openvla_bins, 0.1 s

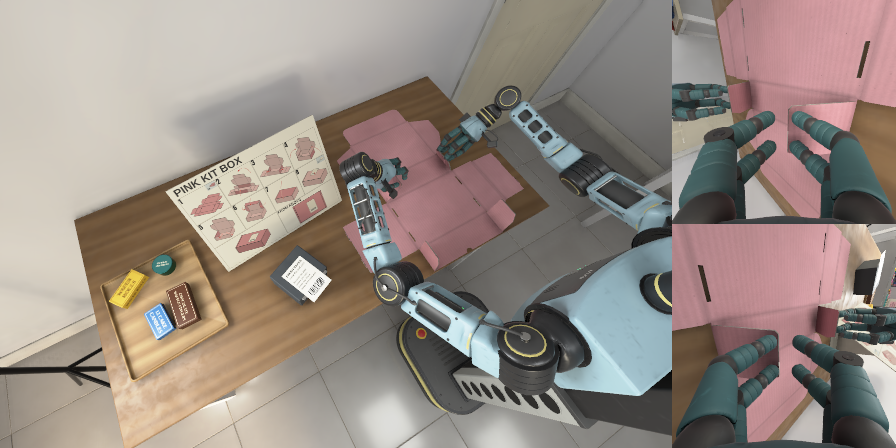R 361 -234 999, -64 60 48, -60 1 -80, 15, tips 19 -15 131, 19 17 131, -19 17 131, -19 -14 131. L 190 -148 959, 62 -2 78, -62 60 51, 16, tips 18 16 132, 19 -17 131, -19 -16 131, -19 14 131. Base. Camera 898, 1 -42 -91

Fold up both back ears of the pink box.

125 133 134 132 135 125 55 128 127 128 128 128 128 128 128 128 128 129 127 131 129 135 123 121 131 49 128 127 127 128 128 128 128 128 128 128 127 128 128 128 128
